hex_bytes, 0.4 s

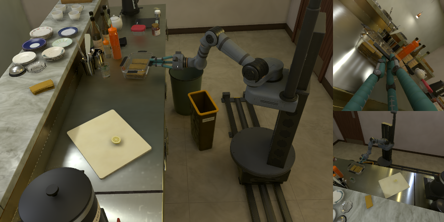R -143 960 1572, -99 2 15, -1 -100 4, 14. Base. Camera 1807, -4 66 75, 100 5 0

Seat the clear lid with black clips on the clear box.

8017968048027FE784FF8800800800
